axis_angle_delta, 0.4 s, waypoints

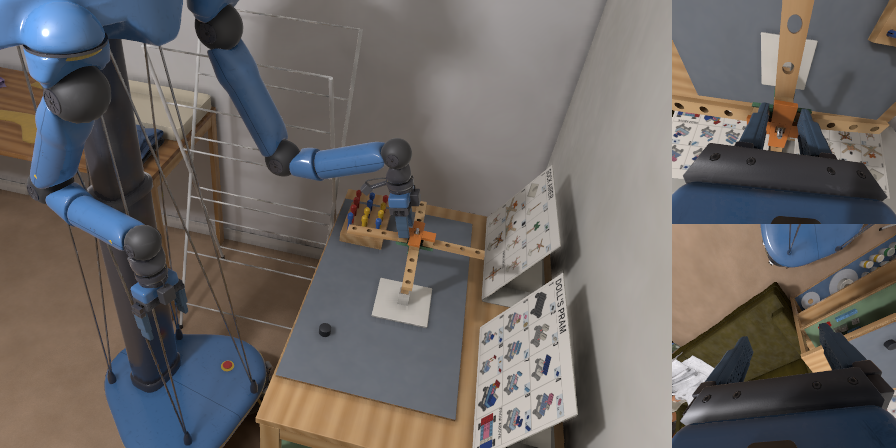R 225 -236 973, 14 -2 -99, 14 99 0, 94. L 608 276 1066, 24 5 -97, -20 98 0, 42. Base. Camera 927 -877 2004, -32 71 -63, 88 46 7

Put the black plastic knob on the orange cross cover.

right position: 0.0 0.0 0.0; rotation: 0.54 0.73 0.41 0.6
left position: 0.0 -0.1 1.7; rotation: -0.10 0.03 0.99 0.2; gripper: 4.1
base: 0.0 0.0 0.0
